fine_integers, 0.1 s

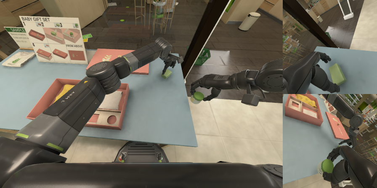R 346 -276 138, 0 0 -100, 69 72 0, 40, tips 16 18 124, 24 73 125, 6 74 126, -10 43 56, -22 41 51. L 605 -185 62, 0 0 -100, -70 71 0, 84, tips 15 2 125, 24 -96 126, 6 -97 125, -10 -40 66, -21 -39 59. Base. Head 0 52. Camera 110 -2 516, 54 0 -84, 0 -100 0
34639,-27619,13763,-11715,-29131,11,3994,1566,1843,12422,2353,7313,12520,618,7361,12586,-1027,4300,5568,-2179,4148,5083,60475,-18544,6193,-11901,29050,-26,8352,1492,165,12517,2385,-9631,12562,618,-9742,12536,-991,-4030,6561,-2094,-3914,5914,0,0,0,-16,9086

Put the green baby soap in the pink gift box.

34663,-27622,13783,-11722,-29133,6,2548,1685,3344,12124,2262,6598,12435,617,6666,12427,-1050,4332,5547,-2137,4144,5079,60484,-18586,5308,-11918,29052,-66,6941,1493,-471,12577,2335,-9187,12658,619,-9365,12537,-994,-4032,6403,-2057,-3913,5896,-3,0,2,-14,9085
